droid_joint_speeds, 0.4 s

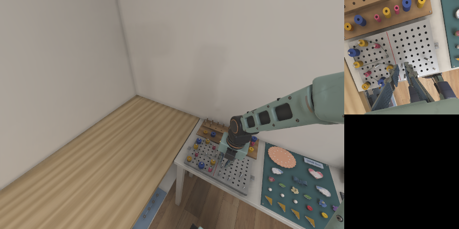R joints -12 19 19 127 -16 30 36, 388 180 62, 10 1 -99, 11 -99 0, 20. Torso joints 309. Base. Camera -12 185 647, 60 45 -66, 60 -80 0

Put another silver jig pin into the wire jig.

[-0.02, 0.26, 0.11, -0.68, -0.05, 0.46, 0.04, 0.86, -0.002, 0.000, 0.000, 0.000]
